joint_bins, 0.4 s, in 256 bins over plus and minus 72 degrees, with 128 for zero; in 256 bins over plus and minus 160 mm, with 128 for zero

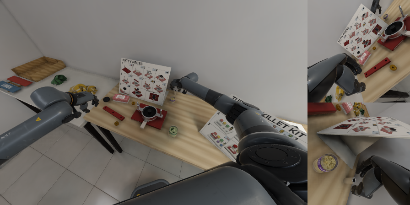R joints 39 53 -43 70 61 -37 -30, 725 -383 67, 29 -31 -91, 74 67 1, 36, tips 17 21 123, 26 73 125, 6 73 124, -13 40 67. L joints 28 72 -36 126 48 -58 18, 569 218 200, 19 18 -96, -79 61 -5, 32, tips 16 -23 123, 26 -71 124, 6 -71 124, -13 -40 67. Torso joints 789. Base. Camera 126 -21 643, 65 -18 -74, -27 -96 0

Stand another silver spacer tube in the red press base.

128 123 127 120 130 132 122 97 128 128 128 128 128 128 128 128 128 128 128 128 128 128 128 128 128 128 128 85 128 128 128 128 128 128 128 128 128 128 128 128 128 128 128 128
